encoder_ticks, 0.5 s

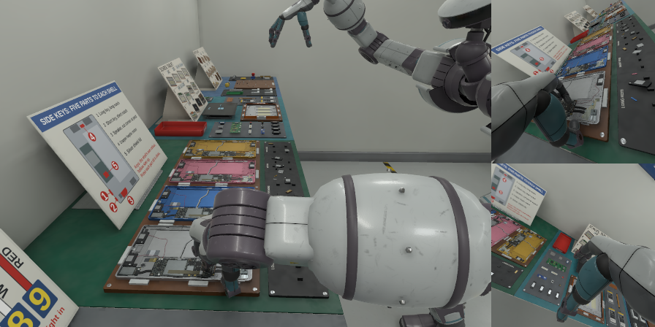R joints 140 75 -65 111 86 -95 35, 648 -418 360, 0 0 -100, 100 0 0, 119, tips 21 -14 152, 30 130 154, 6 130 155. L joints 117 71 -84 76 127 -59 -59, 796 509 12, 6 -15 -99, -60 78 -16, 26, tips 24 -26 133, 25 -90 135, 9 -54 93. Torso joints 274. Base. Camera 693 970 444, 9 -91 -41, -100 -10 -1
3645,2896,1313,3314,3021,966,2449,119,21,-14,152,30,130,154,6,130,155,3375,2855,1094,2918,3498,1372,1378,26,24,-26,133,25,-90,135,9,-54,93,274,0,0,2048

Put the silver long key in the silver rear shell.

3645,2896,1313,3314,3021,966,2449,119,21,-14,152,30,130,154,6,130,155,3369,2855,1093,2924,3489,1384,1385,26,24,-26,133,25,-91,135,9,-54,93,274,0,0,2048
